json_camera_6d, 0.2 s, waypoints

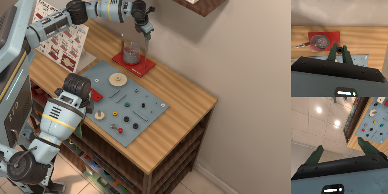R -238 92 1273, -5 63 77, 15 -76 63, 110. L 10 -331 1817, 21 48 85, 59 63 -50, 19. Base. Camera 1450, 5 -63 -77
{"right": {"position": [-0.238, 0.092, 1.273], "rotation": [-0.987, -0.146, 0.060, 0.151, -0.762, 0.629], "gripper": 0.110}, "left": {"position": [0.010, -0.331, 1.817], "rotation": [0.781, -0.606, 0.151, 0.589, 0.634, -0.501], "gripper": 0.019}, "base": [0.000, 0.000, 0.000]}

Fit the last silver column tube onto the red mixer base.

{"right": {"position": [-0.238, 0.092, 1.273], "rotation": [-0.987, -0.147, 0.058, 0.151, -0.760, 0.632], "gripper": 0.110}, "left": {"position": [0.007, -0.288, 1.869], "rotation": [0.782, -0.606, 0.148, 0.590, 0.641, -0.491], "gripper": 0.011}, "base": [0.001, 0.000, 0.000]}
